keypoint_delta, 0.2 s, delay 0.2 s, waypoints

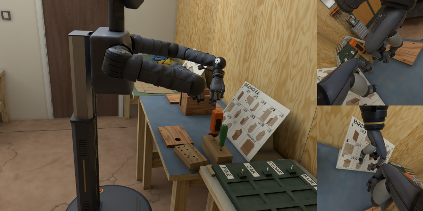R 245 553 1372, 17 99 -1, 92 -17 -35, 0, tips 21 44 80, 17 48 125, 6 44 74, -10 40 66, -23 38 59. L 325 550 1383, 1 100 0, 19 0 98, 30, tips 15 -24 125, 24 -70 126, 6 -69 125, -10 -40 66, -22 -39 59. Base. Camera 723, 2 39 92, 100 -6 0

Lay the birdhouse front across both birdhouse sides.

R501501502501500499501500499t501500501i500500500m500500500r500500500l500500500 L501501501500500505498500496t500500500i500500499m500500500r500500500l501500499 B477501429
